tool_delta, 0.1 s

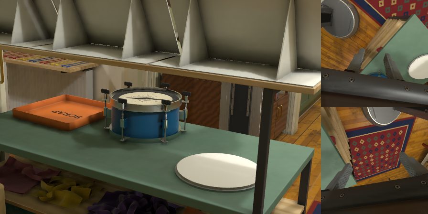R 207 342 1874, 42 90 9, 36 -25 90, 110. L 434 247 1735, 0 100 0, -10 0 -99, 46. Base. Camera 1386, 1 27 96, 100 -3 0

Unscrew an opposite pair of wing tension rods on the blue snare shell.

R498499498506514486500 L500500500
